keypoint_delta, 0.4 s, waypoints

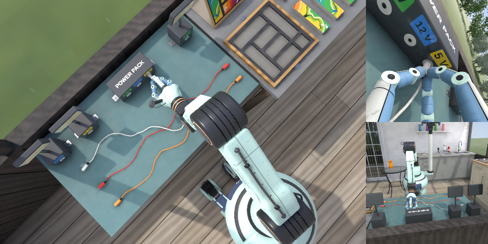R -109 1044 320, -60 40 69, 53 -46 72, 5, tips 0 -11 146, 8 4 145, -9 6 146. Base. Camera 1914, 0 99 14, 100 0 0

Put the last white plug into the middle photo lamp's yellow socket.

R468447476491555423479552447t500497501i504502501m496501501
